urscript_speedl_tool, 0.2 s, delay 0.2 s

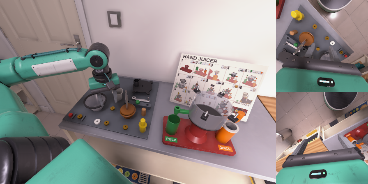R 495 184 -65, 0 100 0, -81 0 59, 110. L -130 384 396, 1 100 0, -95 1 -32, 50. Base. Head 36 40. Camera 565, 0 64 77, 100 0 0

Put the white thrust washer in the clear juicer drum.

speedl(in_tool([0.000, 0.002, -0.001, 0.00, 0.00, 0.00]), a=5) # right
rq_move(0) # right
speedl(in_tool([-0.066, 0.117, 0.202, -0.01, 0.01, -0.20]), a=5) # left
rq_move(140) # left
set_base([0.000, 0.000, 0.00])
set_head([0.00, 0.00])
